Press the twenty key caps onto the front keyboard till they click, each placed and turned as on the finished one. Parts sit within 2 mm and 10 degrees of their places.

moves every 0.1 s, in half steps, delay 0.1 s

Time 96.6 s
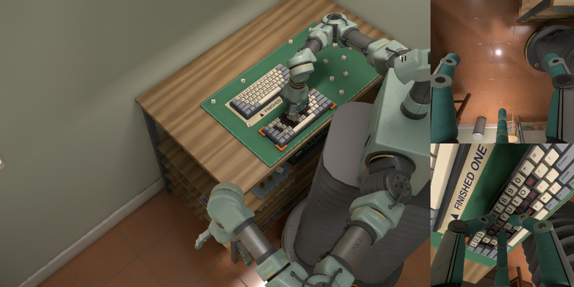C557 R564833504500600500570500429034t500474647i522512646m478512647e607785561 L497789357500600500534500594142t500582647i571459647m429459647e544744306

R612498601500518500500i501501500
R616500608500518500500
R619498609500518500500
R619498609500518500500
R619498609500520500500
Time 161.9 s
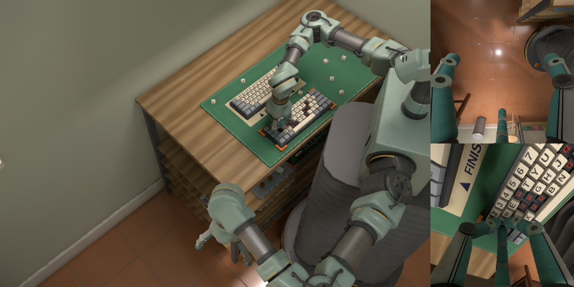C557 R544837486500600500567500425005t500490646i509505647m491506647e579775547 L497789357500600500534500594142t500582647i571459647m429459647e544744306

R503524501t500504500i495497500m504497500
R503532501t500505500m504498500
R502532503t500503499i496499499m503499499
Rt500505498i494499498m505498498
Rt500515491i482491488m518491488
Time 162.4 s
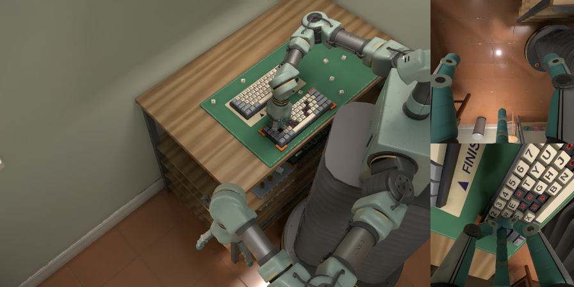C557 R545837486499600500567501426000t500492648i508503646m493503646e579775547 L498789357500600500534500594142t500582647i571459647m429459647e544744307

R502532503t500525483i470484476m529484476
Rt500529478i466481468m533481468
R505526501t500528479i467482469m532481469
R505510501t500517487i477487481m522487481
R508492502t500496497i499500496m500500496
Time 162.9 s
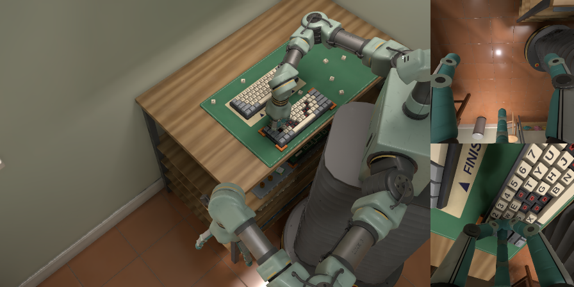C557 R544838486499600500567501425000t500494646i505503644m495503644e579775547 L497789357500600500534500594142t500582647i571459647m429459647e544744307

R513474511t500482501i516510502m484509502
R523456524500498500500t500481502i518512503m482511503
R544460548500494500500
R565476571500492500500
R583492595500490500500t500498500
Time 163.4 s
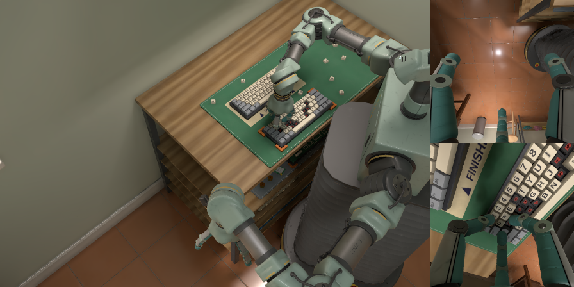C557 R549833491500600500568500427034t500474647i522513647m478512646e586771553 L497789357500600500534500594142t500582647i571459647m429459647e544744306

R593498608498488501500
R599498614500488500500
R600498616499488498500
R600498616500488500500
R600498616500486500500
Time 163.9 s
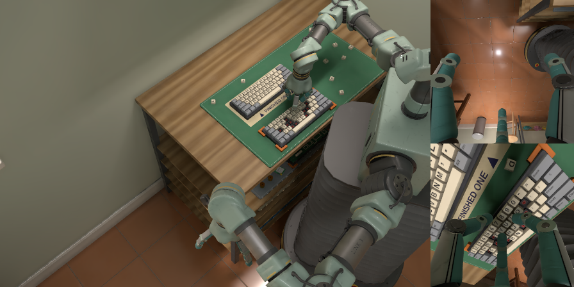C557 R568832515500600500574500433037t500473647i523514647m477513647e619767568 L497789357500600500534500594142t500582647i571459647m429459647e544744306

R601498615500486500500
R601498615502488499500
R600500616502488499500
R600500616502488499500
R600498616500486500500
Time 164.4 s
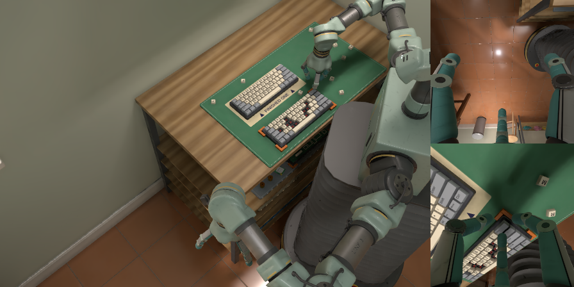C557 R590832540500600500580500440037t500473647i523514647m477513647e656761568 L497789357500600500534500594142t500582647i571459647m429459647e544744306

R600498616500488500500
R600498616500488500500e612484458 Le498500501
R599502614500488500500e594490459
R595516607500486500500
R586534596502488499500
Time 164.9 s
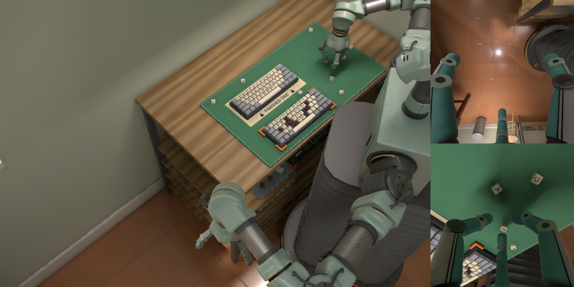C557 R611833565500600499585500448037t500473647i523514647m477513647e681757559 L497789357500600500534500594142t500582647i571459647m429459647e544744306

R567544575502490499500
R546542552
R522526526
R511512510
hold
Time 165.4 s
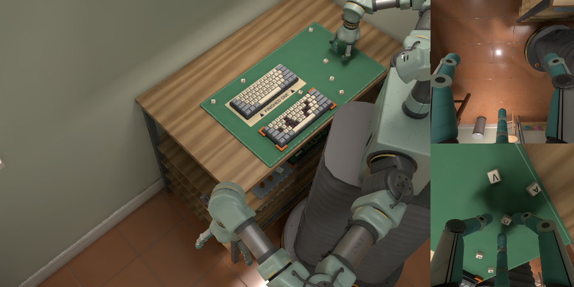C557 R622841579500600499588500453037t500473647i523514647m477513647e684756557 L497789357500600500534500594142t500582647i571459647m429459647e544744306

hold
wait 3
R500498496
hold
hold
hold
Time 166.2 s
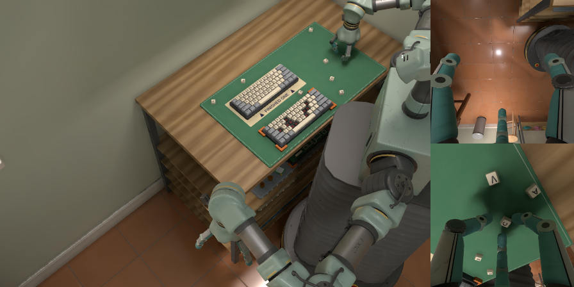C557 R622841579500600500588500453037t500473647i523514647m477513647e684756558 L497789357500600500534500594142t500582647i571459647m429459647e544744306

R501512497500498500500t500505500i496498500m504498500
R499524498i495497500m505498500
R499522498t500505500m505498500
R500510500t500505500i495497500m505497500
Rt500505500i495497500m505497500
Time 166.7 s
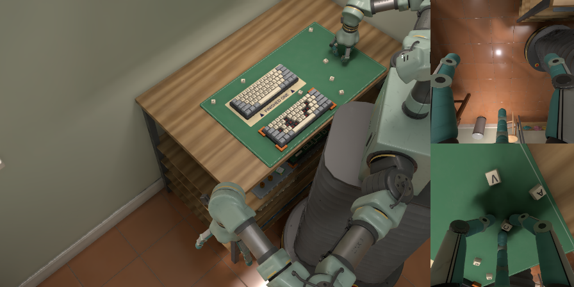C557 R622845579500600500588500453026t500479647i519511647m482511647e683757558 L497789357500600500534500594142t500582647i571459647m429459647e544744306

Rt500505500m505497500
Rt500505500i495497500m505497500
Rt500505500i495497500m505497500
Rt500505500i494497500m505497500
Rt500505500i498499499m501500499
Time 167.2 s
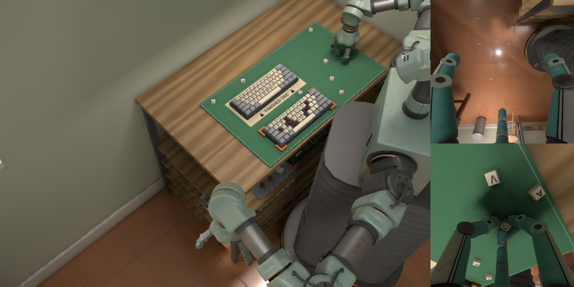C557 R622844579500600500588500453015t500486647i516509648m487507648e683757558 L497789357500600500534500594142t500582647i571459647m429459647e544744306

Rt500505500
Rt500505500i499499498m500501499
Rt500505500
R501496497t500502499i495497498m504498498
R500476496t500504497i491494496m509496496
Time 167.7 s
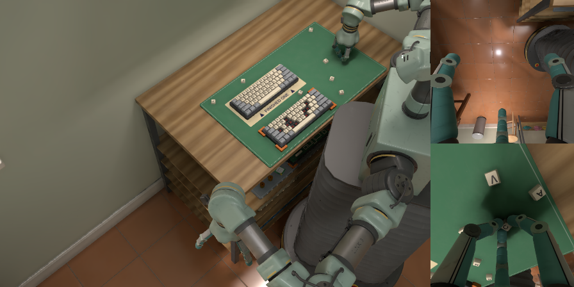C557 R622845579500600500588500453010t500494647i516509647m487507647e683757558 L497789357500600500534500594142t500582647i571459647m429459647e544744306

R497452490i491495496
R485432474501502502500e512498493
R467430452500506500500i492497497m507497497e500502500
R446448423500510500500
R429474398500512500500
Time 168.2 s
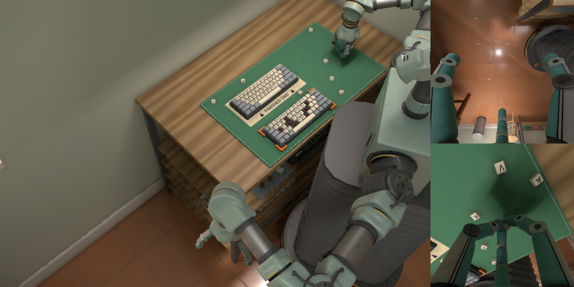C557 R617833571500600500587500451008t500494646i515507647m488506646e684756558 L497789357500600500534500594142t500582647i571459647m429459647e544744306

R417492382500514500500i491498496
R413498375500514500500
R412498373500514500500
R414498372500514500500
R414498372498516501500
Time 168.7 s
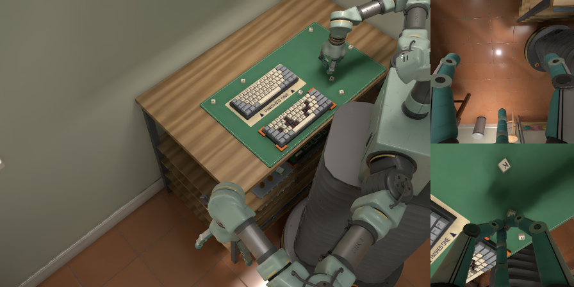C557 R598832545500600501582500442008t500494646i514508647m487506647e664760566 L497789357500600500534500594142t500582647i571459647m429459647e544744306

R412498373498516501500e337520530
R412498373498516501500
R413496375500516500500
R413498375500516500500
R414498372500516500500
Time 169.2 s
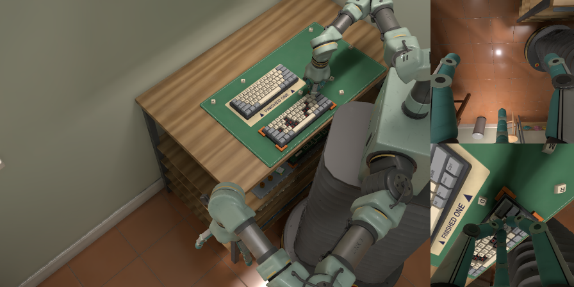C557 R579832517500600501574500433008t500494646i514508647m487506647e625765569 L497789357500600500534500594142t500582647i571459647m429459647e544744306

R414498372498514501500
R417498377498514501500
R427504394498512501500
R443510415500510500500
R466516446t500502499i492496496m508497496
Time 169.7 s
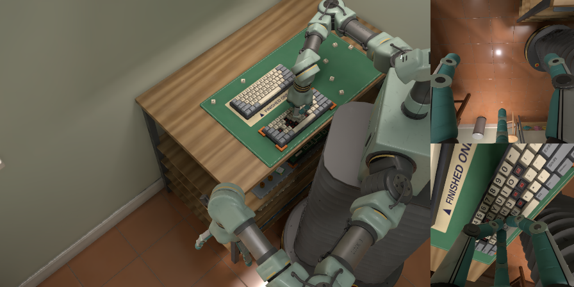C557 R561833492500600500567500426008t500494646i514508647m487506647e591772556 L497789357500600500534500594142t500582647i571459647m429459647e544744306

R483516471498504501500
R495512491
hold
hold
hold
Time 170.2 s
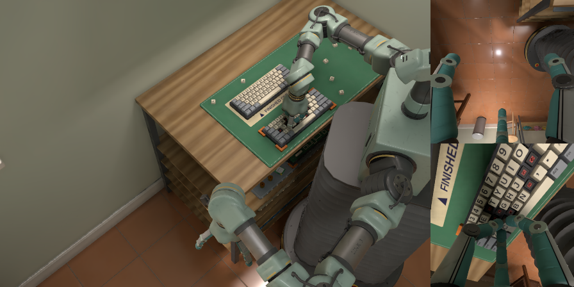C557 R559836489500600500566500425008t500493646i514507646m488506646e587774553 L497789357500600500534500594142t500582647i571459647m429459647e544744306

hold
hold
hold
R505498504
hold
hold
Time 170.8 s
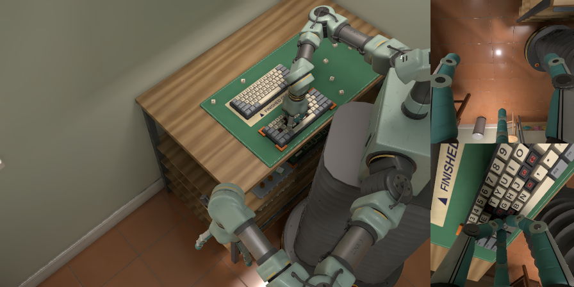C557 R559836489500600500566500425008t500493646i514507646m488506646e587774553 L497789357500600500534500594142t500582647i571459647m429459647e544744306

hold
hold
R502504499501502502500
R502508499
R502510499
R503508501
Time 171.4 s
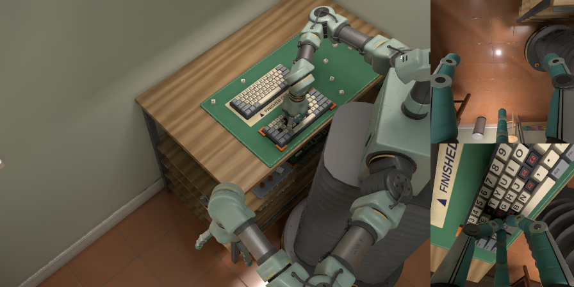C557 R559837489500600500565500424008t500493646i514507646m488506646e587775553 L497789357500600500534500594142t500582647i571459647m429459647e544744306

hold
R503502501
hold
hold
Rt500501499i495499498m503499498
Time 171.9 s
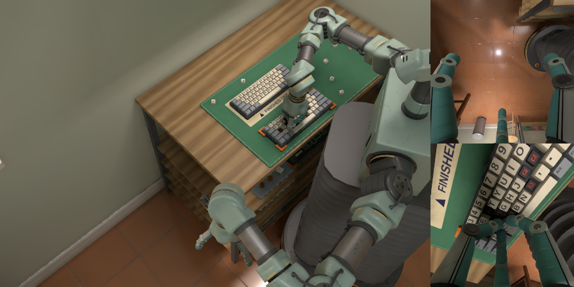C557 R559838489499600500565500424008t500493646i515507646m488505646e587776553 L497789357500600500534500594142t500582647i571459647m429459647e544744306

Rt500501500i499500500m500500501
Rt500499500i501501500m499501500
Rt500497500i502501500m497502501
Rt500496499i503502499m496502500
Rt500488500i506504499m492505501
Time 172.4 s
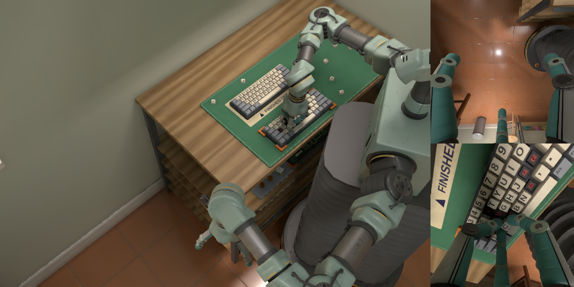C557 R559838489499600500565500424012t500490646i517508647m487505645e587776553 L497789357500600500534500594142t500582647i571459647m429459647e544744306

Ri505505500m490507502
Ri502503500m490508502
Ri498500500m491508502
Rm492507502
Ri497499500
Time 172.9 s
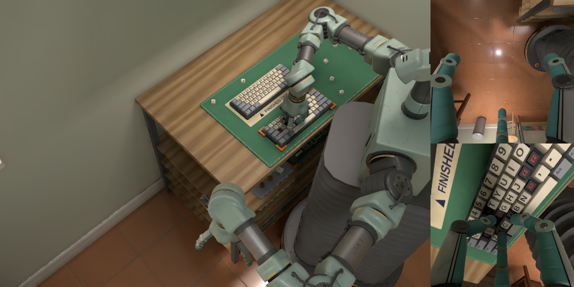C557 R559838489499600500565500424028t500480646i520511646m479512645e587776553 L497789357500600500534500594142t500582647i571459647m429459647e544744306

Rt500499500m494504502
Rm495503502
Rm496503503
Rm496502503
hold
R503500501t500504500i496498500m501498501
R503496501m503498500
R506494499t500504500i496497500m504497500
R510492494t500504500i496497500m504497500
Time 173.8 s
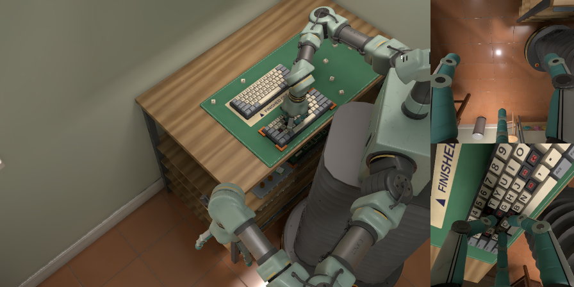C557 R559837489499600500565500424023t500482646i515509646m480512647e587776553 L497789357500600500534500594142t500582647i571459647m429459647e544744306

R511490491t500504500i496497500m504497500
R509492492t500504500i496498500m504498500
Rt500504500i496498500m504498500
Rt500504500i496498500m504498500
Rt500504500i496497500m504497500
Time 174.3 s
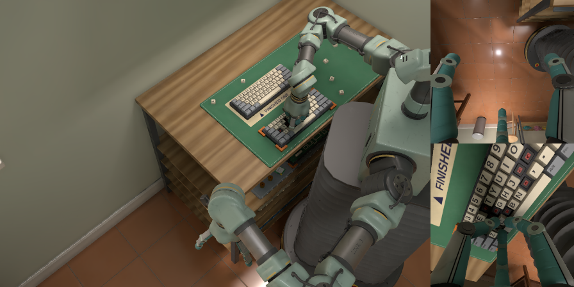C557 R561836487499600500565500424010t500488646i510506647m485509647e586775552 L497789357500600500534500594142t500582647i571459647m429459647e544744306

R501502502t500504500i496497500m504497500
R503508501t500504500i495497500m504497500
R503516501t500504500m505498500
R503522501t500504500m505498500
R503530501t500502499i497499499m502499499
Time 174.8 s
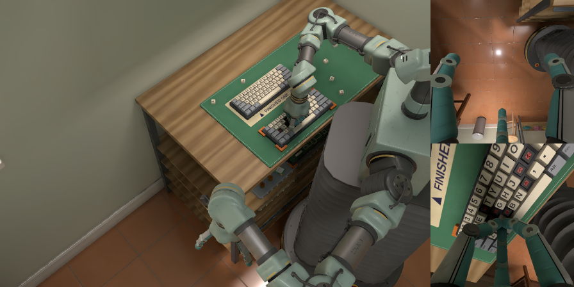C557 R561837487499600500565500424001t500492647i506503647m490505647e587776552 L497789357500600500534500594142t500582647i571459647m429459647e544744306

R502536503t500504497i494497497m505498497e502516496
R502536503501500497500
Rt500507496i491497496m508497496
hold
Rt500508496i491496496m509496496
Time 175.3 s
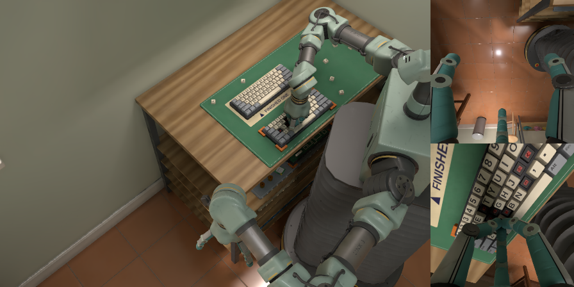C557 R560838487499600500565501424000t500492647i505502645m491505645e586776552 L498789357500600500534500594142t500582647i571459647m429459647e544743307

Rt500508496i491495496m509495496
R505522504t500506497i494496497m507496497
R504504507499498498500t500496499i504502500m498501500
R496486514499490498500t500485501i516508502m489506502
R487466526499476498500t500481501i519511502m485508502
R475458540500456500500i516509502m485507502
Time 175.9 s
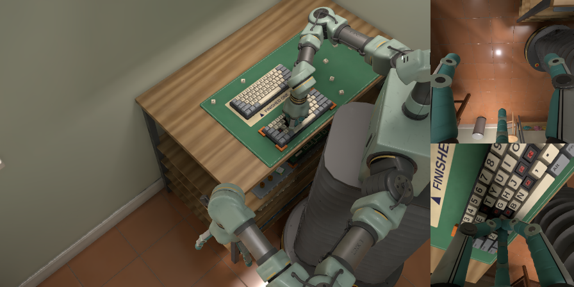C557 R559837488500600500568500426014t500483646i511507645m487508646e587774553 L497789357500600500534500594142t500582647i571459647m429459647e544744306

R463468556500434500500m492504501
R452486569500420500500m497502500
R446496578500412500500
R443498582500410500500
R443498582501408502500
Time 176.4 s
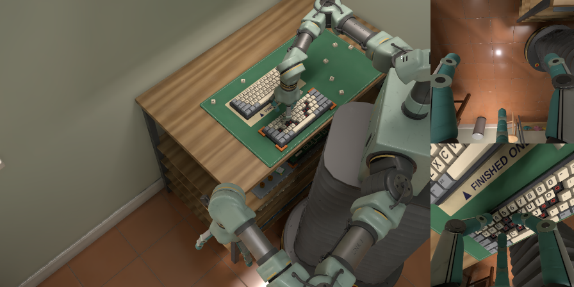C557 R550833501501600500596499470038t500473647i523514647m476514647e592763557 L497789357500600500534500594142t500582647i571459647m429459647e544744306

R443498582499408503500
R445498581499408503500
R444496579500408500500
R444496579500408500500
R442498580500408500500
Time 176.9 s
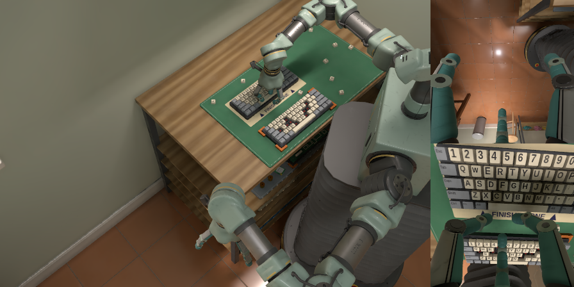C557 R537833519501600500593499538038t500473647i524514647m476514647e593757558 L497789357500600500534500594142t500582647i571459647m429459647e544744306

R443498582499406503500
R443498582499406503500
R445498581501408502500
R445508576501410502500
R449526571501416502500
